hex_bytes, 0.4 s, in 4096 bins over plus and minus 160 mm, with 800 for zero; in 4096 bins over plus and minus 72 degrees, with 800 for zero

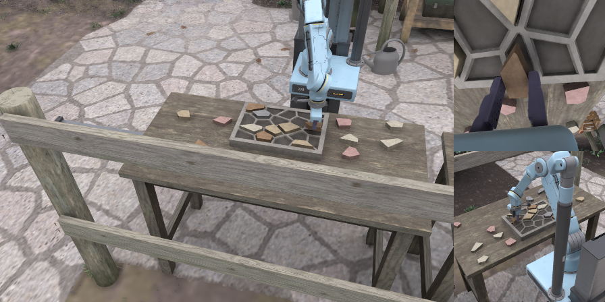R 304 1096 1309, 0 100 0, 16 0 99, 31. Base. Camera 1184, -4 69 72, 100 6 0

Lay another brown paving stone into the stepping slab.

7F77FD9448057F27FEFFF800800800
